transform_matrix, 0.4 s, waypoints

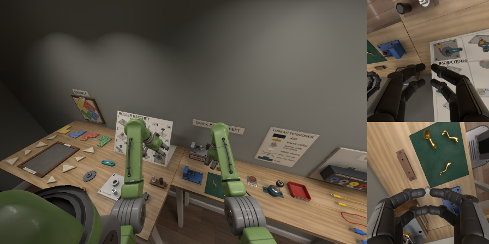R 584 10 87, 1 0 -100, -94 33 -1, 7, tips 19 -11 131, 18 11 131, -18 6 130, -18 -6 130. L 529 296 157, 38 -21 -90, 29 95 -10, 10, tips 18 13 147, 18 -13 147, -18 -13 146, -18 13 147. Base. Camera 117 30 705, 77 26 -59, 32 -95 0
right matrix: -0.332 -0.943 0.009 0.584 -0.943 0.332 -0.003 0.010 -0.001 -0.009 -1.000 0.087; gripper: 0.007; thumb: 0.019 -0.011 0.131; index: 0.018 0.011 0.131; middle: -0.018 0.006 0.130; ring: -0.018 -0.006 0.130
left matrix: -0.877 0.294 0.380 0.529 0.226 0.950 -0.215 0.296 -0.424 -0.103 -0.900 0.157; gripper: 0.010; thumb: 0.018 0.013 0.147; index: 0.018 -0.013 0.147; middle: -0.018 -0.013 0.146; ring: -0.018 0.013 0.147
base: 0.000 0.000 0.000

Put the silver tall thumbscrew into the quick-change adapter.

right matrix: -0.332 -0.943 0.016 0.541 -0.943 0.332 -0.001 0.086 -0.005 -0.016 -1.000 0.084; gripper: 0.000; thumb: 0.019 -0.006 0.127; index: 0.018 0.002 0.126; middle: -0.018 -0.001 0.126; ring: -0.018 0.001 0.126
left matrix: -0.876 0.294 0.381 0.529 0.226 0.950 -0.214 0.296 -0.425 -0.101 -0.899 0.157; gripper: 0.011; ring: -0.018 0.013 0.146
